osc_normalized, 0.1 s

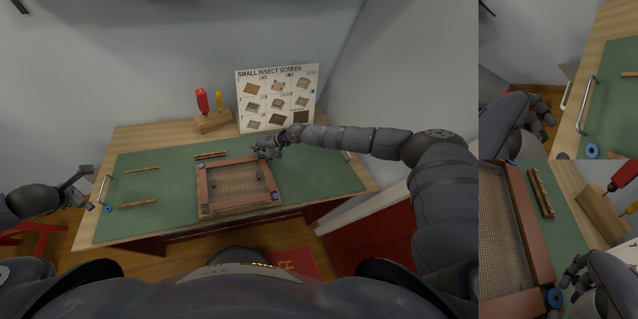R 564 -108 854, 0 0 -100, 56 83 0, 17, tips 17 24 107, 17 69 109, 6 44 65, -10 42 57, -22 41 52. L 316 512 933, 0 0 -100, -57 -82 0, 22, tips 17 -21 106, 17 -72 108, 7 -44 74, -10 -40 66, -21 -39 60. Base. Head 0 55. Camera 122 0 1455, 57 0 -82, 0 -100 0

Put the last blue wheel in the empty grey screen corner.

[-0.003, -0.003, 0.015, 0.000, 0.000, -0.007, 0.63, 0.000, 0.000, 0.000, 0.000, 0.000, 0.000, 0.000, -0.002, 0.009, 0.000, 0.002, 0.009, 0.002, -0.006, 0.010, 0.000, 0.000, -0.004, 0.000, 0.000, -0.028, 0.55, 0.000, 0.000, 0.000, 0.000, 0.000, 0.000, 0.000, 0.000, 0.000, 0.000, 0.000, 0.000, 0.000, 0.000, 0.000, 0.000, 0.000, 0.000, 0.000, 0.000]
